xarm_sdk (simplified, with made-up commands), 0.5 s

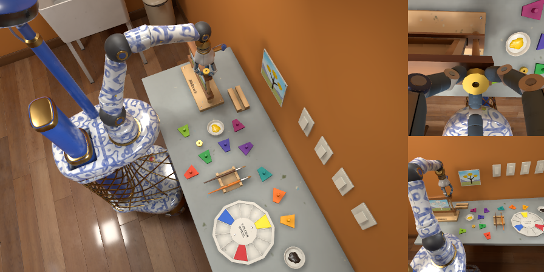R 514 57 1088, -1 0 -100, -48 -88 0, 26, tips 0 -21 147, 18 10 146, -19 10 146. Base. Camera 268 -806 2285, 9 42 -90, 93 -36 -8
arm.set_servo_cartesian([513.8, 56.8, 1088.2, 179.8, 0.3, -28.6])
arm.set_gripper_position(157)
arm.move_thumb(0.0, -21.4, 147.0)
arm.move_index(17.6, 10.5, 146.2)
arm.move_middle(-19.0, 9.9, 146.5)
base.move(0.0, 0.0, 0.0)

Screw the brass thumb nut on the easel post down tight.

arm.set_servo_cartesian([514.9, 55.0, 1089.2, 179.6, -0.2, -74.9])
arm.set_gripper_position(193)
arm.move_thumb(0.0, -25.7, 147.1)
arm.move_index(19.9, 11.5, 146.4)
arm.move_middle(-21.9, 11.3, 146.2)
base.move(0.0, 0.1, 0.0)
